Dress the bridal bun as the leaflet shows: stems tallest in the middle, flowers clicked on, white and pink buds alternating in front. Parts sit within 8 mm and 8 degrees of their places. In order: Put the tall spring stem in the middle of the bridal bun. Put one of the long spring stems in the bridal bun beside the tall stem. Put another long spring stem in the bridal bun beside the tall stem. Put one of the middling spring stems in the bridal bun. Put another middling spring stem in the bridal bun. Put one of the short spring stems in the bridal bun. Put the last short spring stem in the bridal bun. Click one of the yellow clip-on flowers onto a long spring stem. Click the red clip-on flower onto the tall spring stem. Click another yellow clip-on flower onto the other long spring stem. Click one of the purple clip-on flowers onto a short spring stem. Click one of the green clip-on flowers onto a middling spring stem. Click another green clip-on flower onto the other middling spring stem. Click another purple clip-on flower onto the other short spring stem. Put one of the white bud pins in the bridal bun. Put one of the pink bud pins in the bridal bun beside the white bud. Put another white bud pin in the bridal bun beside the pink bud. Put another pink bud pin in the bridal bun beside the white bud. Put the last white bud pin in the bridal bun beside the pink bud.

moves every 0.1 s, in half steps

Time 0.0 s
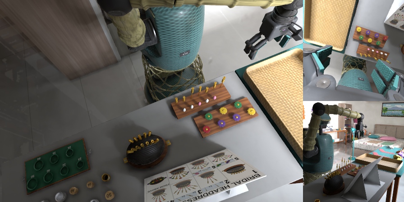C563 R578662377500600500407500464112e458591380

hold
B496500500
B485500500
B471500500
B458500501
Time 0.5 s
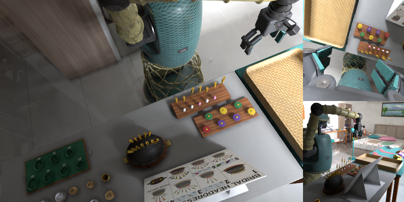C563 R575663385500600500407500464112e456592386

B449500501
B444500501
B442500500
B444500500
B451500501
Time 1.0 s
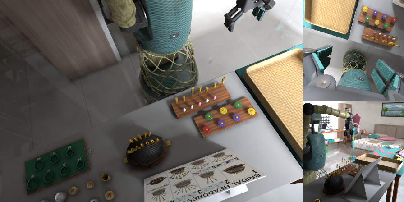C563 R564662414500600500407500464112e445591413

B462500501
B476500500
hold
hold
R499504494500500500460
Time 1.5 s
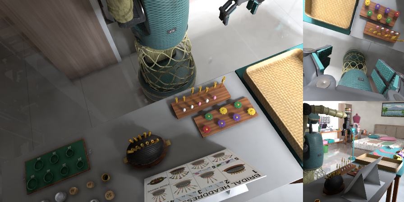C563 R561663421500600500407500463112e441591424

R484508482500500500460
R468518460500500500460
R453530434502500500460e459518464
R445536424502500502460e452524458
R442538421502500502470e450526460
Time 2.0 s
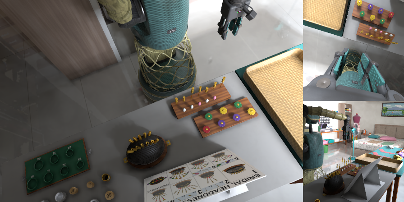C563 R550670407499600501407500463030e433595417

R441538423e451526464
R442538421e451526464
R442540421500502502500e454528467
R441542423e456530468
R443542424502500502500e458530468
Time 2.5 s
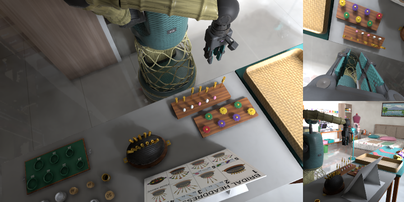C563 R534681385499600502407499464028e419603407

R443542424e460530470
R445548426500500502500e461532471
R446552428e465534472
R451554436500500502500e471532473
R467552458e483526478
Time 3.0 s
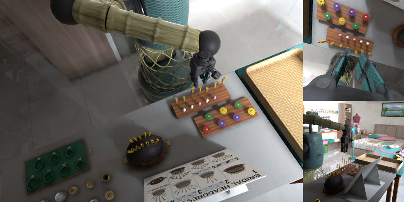C563 R519695366497600503407499464028e409612399

R484544478e493516484
R495526493e500508492
hold
hold
hold
hold
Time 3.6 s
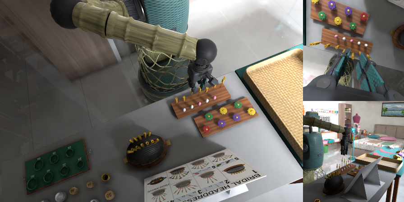C563 R518700365497600503407498464028e408615396

hold
hold
R502498502
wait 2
R500500500
hold
R498510500
R496528501
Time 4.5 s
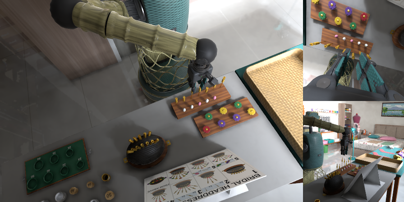C563 R518701365497600503407498464028e408615396

R494542501502500498500
R494546501e493520484
R496546501e495518485
R498542502e501514488
R500536502
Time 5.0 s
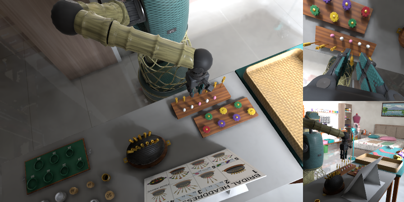C563 R517712365498600504407499464028e407619393

R500534502
R500526502
hold
hold
R500498500500500500472
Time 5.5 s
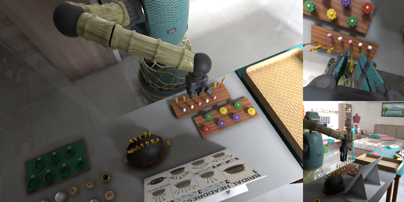C563 R516718365498600504407499464028e408620392

hold
hold
hold
hold
hold
R502474500
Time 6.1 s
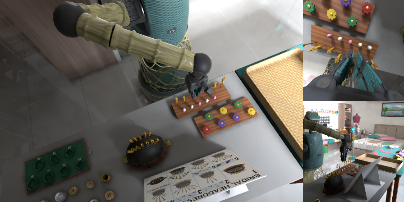C563 R516717365498600504407499464011e408620392

R502448498e492488510
R506438491e496490509
R509440477e502490509
R502438453500500500500e501494504
R488434434498500500500e493500503
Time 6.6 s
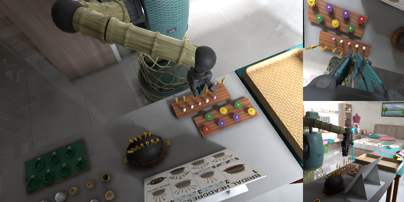C563 R518702359498600504407499464011e407617394

R464440424e477506501
R445448426498500500500e462508504
R431454431e454508506
R426460436498500500500e454510506
R422462435e454510506
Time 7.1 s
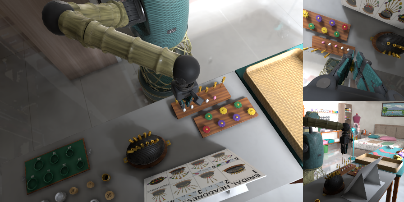C563 R502688340499600503407500464011e397620395

R420464435e456512506
R418466436498500500500e458514505
R420468435e462514504
R421468433498500502500e469514501
R421472431498500502500e475514501
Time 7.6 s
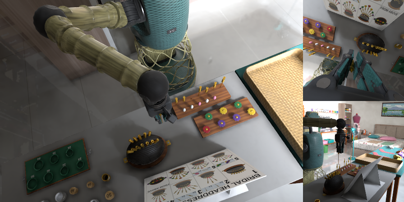C563 R478678320500600502407501464011e386624396

R423474431e480514498
R424476429498500502500e485514495
R430484429e492516492
R439494435498500500500e496518489
R461510454e496516491
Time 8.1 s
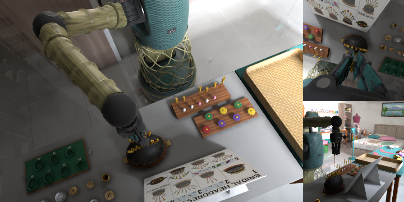C563 R460674303500600501407501464011e383628394

R481520477
R495516493498500502500
hold
hold
hold
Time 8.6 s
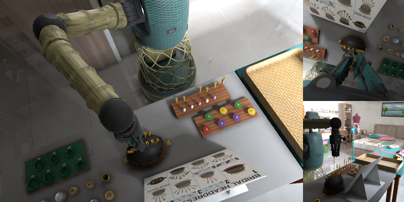C563 R457677300500600500407500464011e382630393

R498514498
R499526496500500502500
R498520498
R502506500
R502498502498500500500
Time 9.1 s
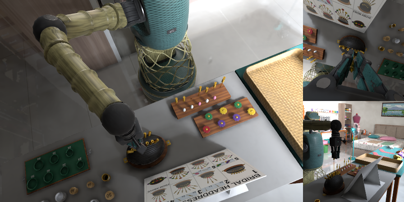C563 R457681299499600500407499464011e382631392

hold
hold
hold
R502502500
R502506502
R502510502
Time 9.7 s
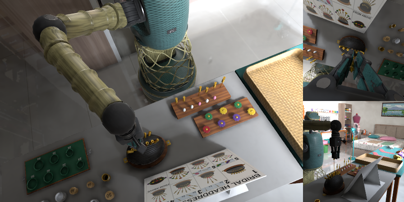C563 R457682299499600500407499464011e381631392

R500510500
R500510500
R502510500
R500510500
R500510500
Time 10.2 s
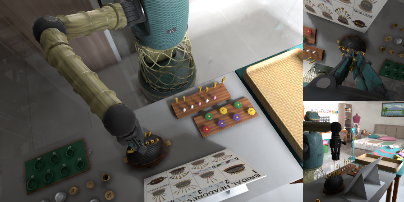C563 R457685299500600500407500464011e381632392

R500508500
R500508500e495508497
R500510500
R500512500
R500510500
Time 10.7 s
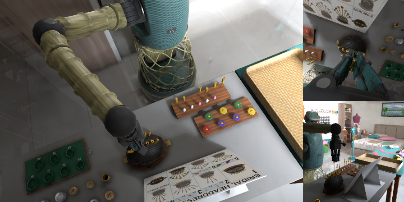C563 R457688299500600500407500464011e380633391

R502508500
hold
hold
hold
R500498502500500500510
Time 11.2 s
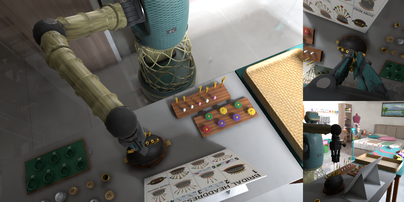C563 R457689299500600500407500464011e380633391

R500498500500500500509
hold
hold
R502486502
R502464502
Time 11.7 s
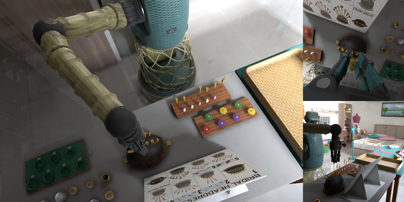C563 R457688299500600500407500464020e380633391

R503444505
R505438505e513482507
R516450518500500502508e511484507
R539468537
R557486558
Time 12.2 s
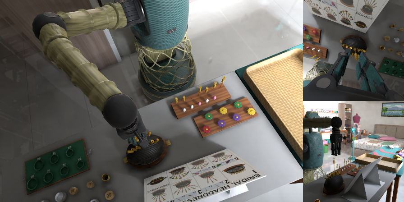C563 R461675303499600500407499464028e383628394

R570500569e510480512
R574512574502500500500e510486508
R574520572e513486505
R574524574e515484505
R573526576502500498500e520484504
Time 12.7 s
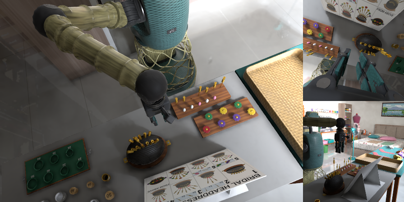C563 R480678322499600500407499464028e386623397

R574530574e524486501
R572532570e529488498
R572534572504500501500e531488497
R572536574e536488496
R570538569e538488496
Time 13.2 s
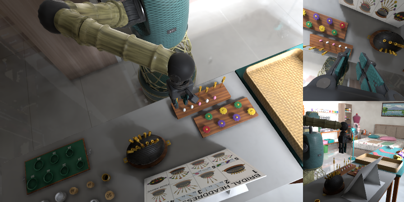C563 R500687342498600502407499464028e395618397

R571540569e542490497
R570542569502500498500e544490496
R569544569e546492494
R567546566e551492493
R562552563502500498500e551496493
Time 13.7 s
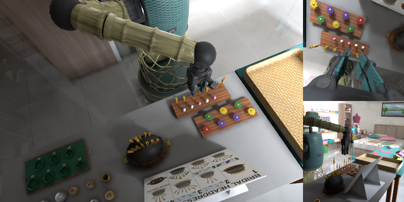C563 R517698359498600502407499464028e408615396

R548552552e543500491
R530546531e529506490
R513532513e514508491
hold
hold
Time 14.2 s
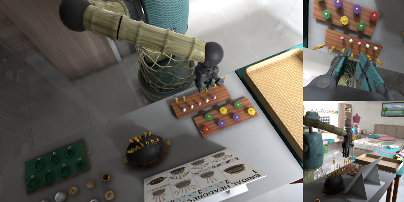C563 R526709369498600503407500464028e415616394

hold
hold
R500522502
R500542502
R500550502e509514486
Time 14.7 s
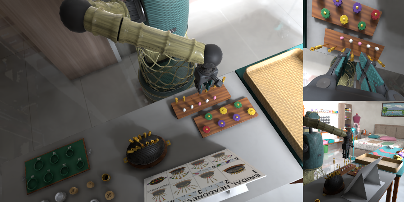C563 R526712369499600504407500464028e416617393

R502544502e508516483
R500538502500500500500
R500532502
R500520502
hold
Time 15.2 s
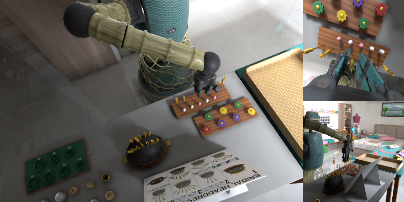C563 R526723370498600504407500464028e418620390

hold
R500498500500500500472
hold
hold
hold
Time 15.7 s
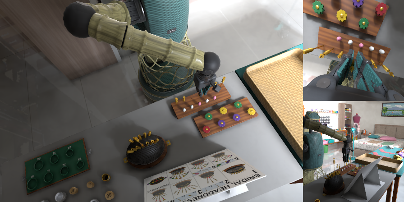C563 R526723370498600504407500464011e418620390

hold
hold
R502476500
R500450498e489488512
R495434493e480488514
R485432486500500498500e472488516
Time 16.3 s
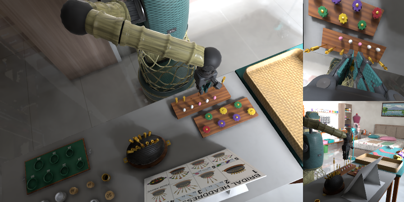C563 R526714369499600504407500464011e415618392

R469428473e456492515
R454426459501500496500
R442430450501500494500
R436436447501500494500e434510510
R434444446501500496500e437516506
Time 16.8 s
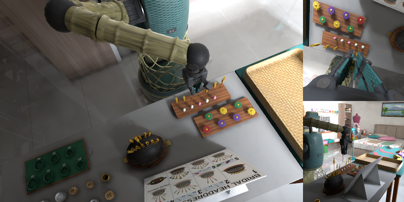C563 R513695357504600505407505464011e399618396

R433448444501500496500e441516507
R429452443501500496500e442516510
R426456444501500496500e444518510
R424460444501500494500e447520508
R423464444501500494500e449520507
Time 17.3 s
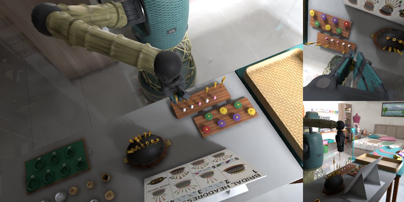C563 R493682342509599506407510464011e383623398

R420468445501500496500e454522506
R420470445501502496500e456524506
R420474445501502496500e460524505
R419478443501500496500e462524504
R417484442499500496500e465524502
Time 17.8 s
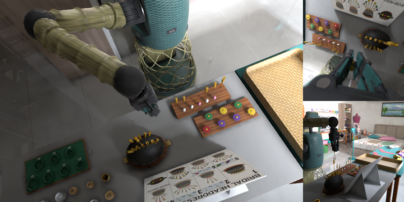C563 R470675326514599507408516465011e371630400

R417488440501500496500e469524501
R418492438501500496500e474526496
R422500435501500496500e481526494
R430510431499500496500e490526488
R439518427499500496500e500526482
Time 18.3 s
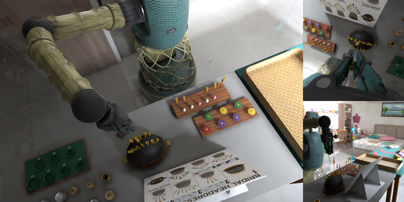C563 R448674309519598508409521465011e364637398

R463534428501500496500
R488550434501500496500
R508554457
R517546481
R513524499498500500500
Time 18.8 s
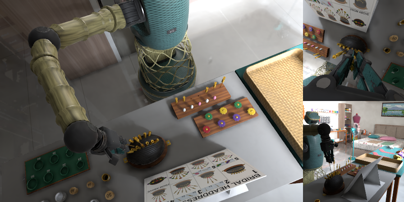C563 R444686295522597509409524465011e369642392

hold
hold
R502500500
hold
hold
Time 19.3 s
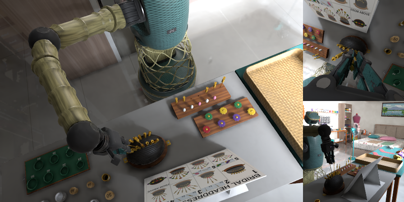C563 R444687295522597509409524465011e368643391

hold
R504498501
hold
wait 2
R500500502
R500504502
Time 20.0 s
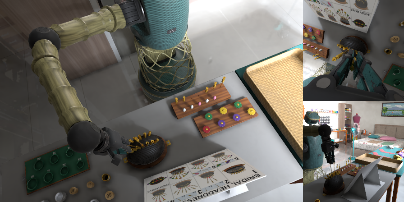C563 R445687295522597509409524465011e369643391

R502506502
R502508502500502498500
R503508503
R503508503
R504510501
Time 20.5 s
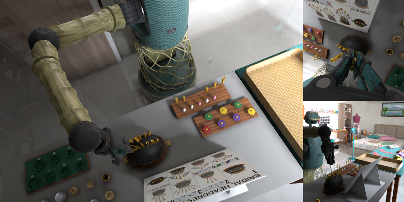C563 R445689295523597509409525466011e368644392

R504510501
R502508502e495510497
R503508503
R503508503
R504508501
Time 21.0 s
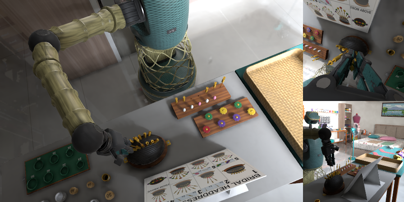C563 R445692295523597509409525466011e367645391

R504508501
R503508503
R502508502
R502508500
R504508501
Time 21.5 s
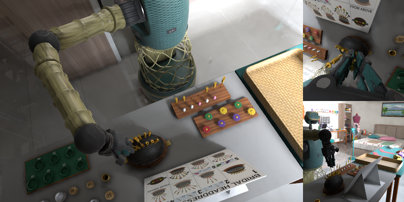C563 R446695296523597509409525466011e367646391

hold
hold
hold
hold
R502500502500500500510
R502500502500500500509
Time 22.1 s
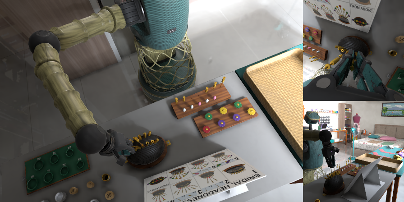C563 R446696296523597509409525466011e367646391

hold
hold
hold
hold
R500494500
